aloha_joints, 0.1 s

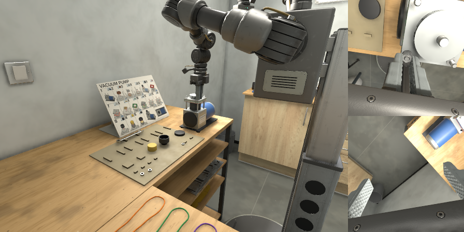R joints 169 37 -125 120 -83 60 -172, 338 -302 532, 0 0 -100, 53 85 1, 110. L joints 110 -3 -112 105 -62 14 12, 435 -9 194, 0 0 -100, -10 -100 0, 12. Torso joints 822. Base. Camera -9 886 444, 53 -78 -34, -83 -56 0
[1.921, -0.058, -1.962, 1.832, -1.086, 0.236, 0.211, 0.11, 2.957, 0.654, -2.184, 2.090, -1.451, 1.049, -3.002, 1.00, 0.822, 0.000, 0.000, 0.000]

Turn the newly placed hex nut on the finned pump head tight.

[1.927, -0.062, -1.970, 1.831, -1.075, 0.241, 0.117, 0.08, 2.957, 0.654, -2.184, 2.089, -1.451, 1.048, -3.003, 1.00, 0.822, 0.000, 0.000, 0.000]
